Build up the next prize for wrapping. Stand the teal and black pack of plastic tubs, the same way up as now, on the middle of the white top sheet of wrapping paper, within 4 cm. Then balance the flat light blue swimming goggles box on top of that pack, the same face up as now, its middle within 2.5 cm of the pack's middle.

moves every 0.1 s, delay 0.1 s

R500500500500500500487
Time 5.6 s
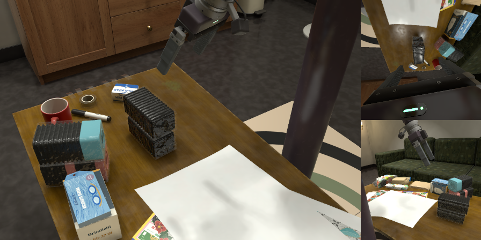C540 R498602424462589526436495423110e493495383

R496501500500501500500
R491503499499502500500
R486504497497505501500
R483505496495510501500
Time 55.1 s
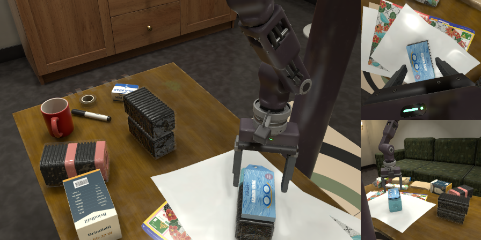C540 R540650377498599486401501517090e517530368

R503461513e490474499
R502473510e494483500
R501485506e498490500
R500494503e500496499
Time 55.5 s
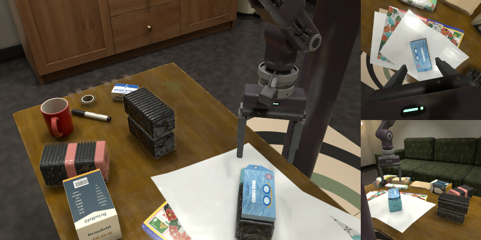C540 R542634382498599486401501517090e513519367

R500499501e501500500
hold
hold
hold
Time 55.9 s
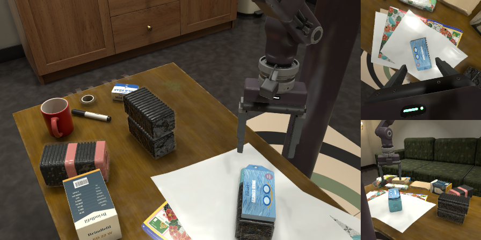C540 R542632382498599486401501517090e513518367

hold
hold
hold
hold
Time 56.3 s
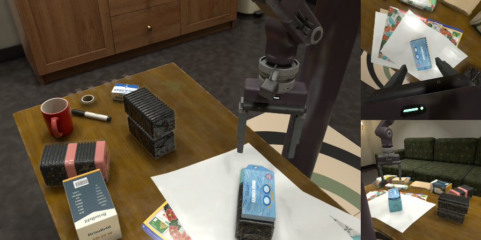C540 R542632382498599486401500517090e513518367

hold
hold
hold
hold
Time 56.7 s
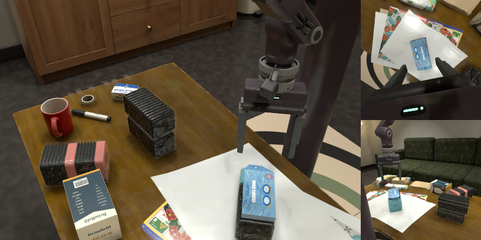C540 R542632382498599486401500517090e513518367

done
